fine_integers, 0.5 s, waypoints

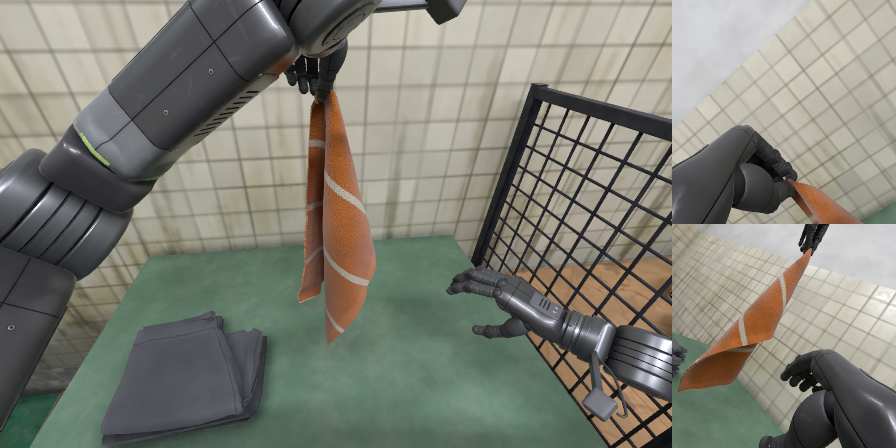R 400 -280 1077, 54 46 -71, 54 45 71, 70, tips 15 4 124, 21 89 125, 4 89 125, -13 90 122, -27 89 109. L 521 -40 1427, 57 0 -82, -82 0 -57, 0, tips 13 -39 124, 22 -51 126, 3 -48 126, -12 -47 122, -27 -48 109. Base. Head -6 34. Camera 79 -12 1500, 82 -8 -57, -10 -99 0
40047,-28027,107698,11153,23918,9941,6976,1507,450,12433,2109,8907,12549,417,8944,12506,-1269,8978,12165,-2740,8931,10915,52084,-3951,142724,-18750,18699,-5844,0,1272,-3919,12447,2204,-5079,12584,273,-4835,12579,-1243,-4680,12175,-2713,-4847,10943,0,0,0,-1012,6005

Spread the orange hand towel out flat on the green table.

40033,-28033,107702,11151,23916,9943,6944,1513,455,12435,2104,8967,12542,421,8962,12508,-1265,8996,12165,-2790,9138,10840,52063,-3962,142752,-18754,18695,-5835,0,2081,-7821,10238,1804,-2592,11357,564,-3669,11900,-1242,-4677,12177,-2704,-4844,10943,0,7,-1,-1012,6015
